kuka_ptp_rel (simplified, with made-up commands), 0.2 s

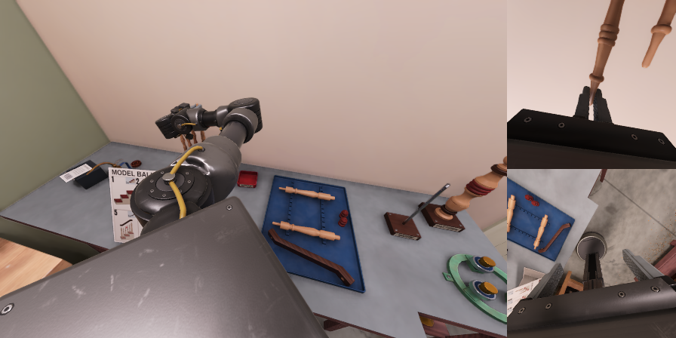R joints 139 14 -102 99 -84 47 172, 443 -107 566, 0 0 -100, 0 -100 0, 110. L joints 86 42 104 101 10 -99 68, 256 882 438, 72 69 -3, -69 72 2, 9. Torso joints 938. Base. Head 60 42. Camera 91 73 758, 37 64 -67, 87 -50 0

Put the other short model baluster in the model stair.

L: PTP_REL {A1 1.33, A2 2.10, A3 2.32, A4 -1.86, A5 -0.21, A6 0.40, A7 -2.23}
L: GRIP(0.0)
